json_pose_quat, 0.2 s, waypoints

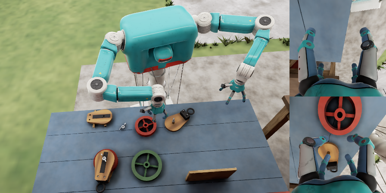R 413 -134 924, -1 0 -100, -79 61 1, 64, tips 0 -39 123, 39 0 123, 0 39 123, -39 0 123. L 416 340 928, -1 -1 -100, -79 -61 1, 126, tips 0 72 123, 72 0 123, 0 -72 123, -72 0 123. Base. Camera 975 -325 1944, -57 13 -81, 28 96 -4
{"right": {"position": [0.413, -0.134, 0.924], "rotation": [0.003, 0.441, -0.897, -0.004], "gripper": 0.064, "thumb": [0.000, -0.039, 0.123], "index": [0.039, 0.000, 0.123], "middle": [0.000, 0.039, 0.123], "ring": [-0.039, 0.000, 0.123]}, "left": {"position": [0.416, 0.340, 0.928], "rotation": [0.005, 0.897, -0.441, -0.002], "gripper": 0.126, "thumb": [0.000, 0.072, 0.123], "index": [0.072, 0.000, 0.123], "middle": [0.000, -0.072, 0.123], "ring": [-0.072, 0.000, 0.123]}, "base": [0.000, 0.000, 0.000]}

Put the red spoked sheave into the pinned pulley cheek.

{"right": {"position": [0.410, -0.180, 0.914], "rotation": [0.004, 0.421, -0.907, -0.004]}}
